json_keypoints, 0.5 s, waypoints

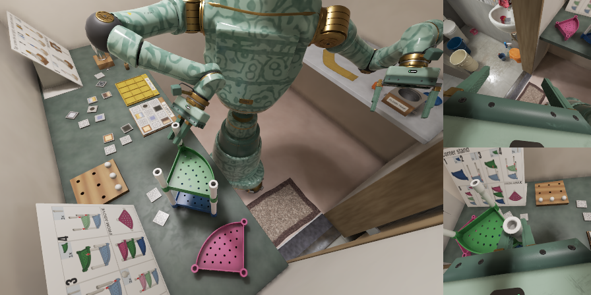R 454 -212 251, 65 -44 -62, -57 -82 0, 16. L 307 442 339, 74 -8 -67, -36 -89 -29, 110. Base. Camera 803 -25 754, -56 -6 -83, -15 99 3
{"right": {"points": [375.9, -159.0, 325.9, 463.8, -197.1, 251.4, 443.3, -227.1, 251.2]}, "left": {"points": [218.0, 451.4, 419.6, 283.7, 384.6, 320.4, 330.0, 499.9, 358.6]}, "base": [0.0, 0.0, 0.000]}

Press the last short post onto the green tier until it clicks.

{"right": {"points": [375.5, -158.9, 306.7, 458.8, -203.8, 232.2, 447.4, -220.3, 232.1]}, "left": {"points": [217.8, 451.3, 419.6, 283.6, 384.5, 320.4, 329.9, 499.8, 358.7]}}
